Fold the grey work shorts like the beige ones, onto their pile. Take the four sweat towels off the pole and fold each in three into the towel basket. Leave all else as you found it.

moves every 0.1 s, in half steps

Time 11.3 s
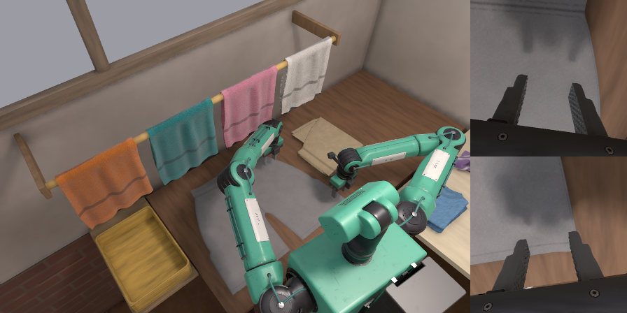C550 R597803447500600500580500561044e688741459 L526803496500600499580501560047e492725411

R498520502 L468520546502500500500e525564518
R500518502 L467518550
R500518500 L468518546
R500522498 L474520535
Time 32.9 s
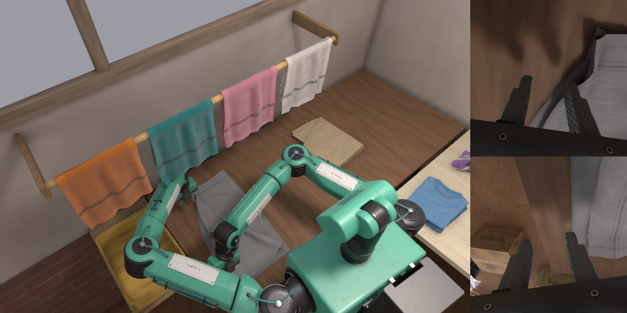C550 R477806357487591460577535553039e548741445 L438807442506600504582492557040e424732349

R547464541517522489500 L553482436499526506500
R551464548519524490500 L555478434497528505500
R554466552519526488504 L553478436495528505504
R556468555519526488500 L547478443495528505500
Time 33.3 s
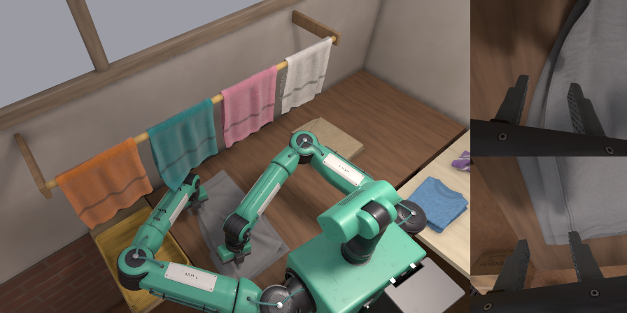C550 R487799367488596475588522543043e553727449 L449803428503600502592496540044e422730340

R556470555519524488500 L541478450497528503500e501486478
R555474557517526487500 L535476458497528503500
R557476557515528489500e543452517 L530474465497528503500
R556476563510530492500 L526470473498528502500
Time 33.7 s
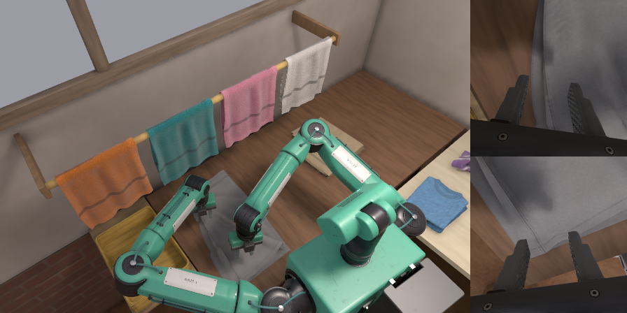C550 R498794379493599489596510527043e562716452 L456799419500600500598500520044e422727335

R556480565506530493500 L523470476498528500500
R555480569505532495500 L523470478498528500500
R554480573505532495500 L521468480500528500500
R554482575505532495500 L521464480500528500500
